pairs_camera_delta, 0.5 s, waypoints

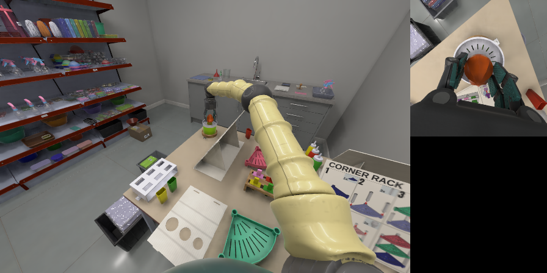R 38 -145 1082, 0 81 58, 99 -8 12, 55. Base. Camera 656, 0 -82 -58

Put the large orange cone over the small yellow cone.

position x=-1 y=+13 z=+10 rotation rx=+0.0 ry=-0.1 rz=+0.0 grip=-4 | base forward=+0 left=+0 turn_left=+0.0
